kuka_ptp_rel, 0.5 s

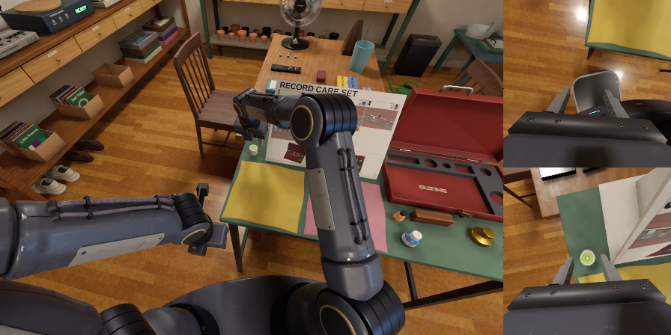R joints -18 58 -7 64 -28 55 55, 649 -108 66, 23 -12 -97, -46 -89 0, 50. L joints -45 13 -3 138 -32 37 50, 268 66 102, 17 -6 -98, -29 -96 0, 64. Torso joints 467. Base. Head -9 52. Camera 47 -11 675, 61 -9 -78, -15 -99 0

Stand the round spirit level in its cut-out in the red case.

R: PTP_REL {A1 0.58, A2 2.46, A3 -0.56, A4 0.49, A5 -0.26, A6 -2.94, A7 0.80}
R: GRIP(27.4)
L: PTP_REL {A1 -0.03, A2 -0.01, A3 0.00, A4 0.04, A5 -0.03, A6 -0.02, A7 0.07}
L: GRIP(64.6)
